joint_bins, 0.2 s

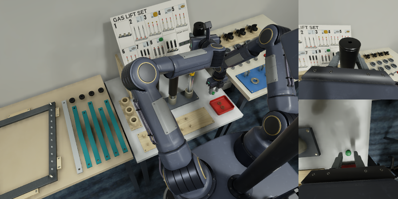R joints 16 58 2 89 -40 34 20, 505 -277 27, 0 0 -100, 0 -100 0, 35. L joints -11 49 52 99 54 -63 -83, 556 -131 452, 91 -28 -30, -29 -96 0, 49. Torso joints 539. Base. Camera -94 349 1051, 56 -19 -81, -39 -92 -5

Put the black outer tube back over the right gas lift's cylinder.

128 132 127 126 127 125 129 82 128 128 128 128 128 128 128 92 128 128 128 128
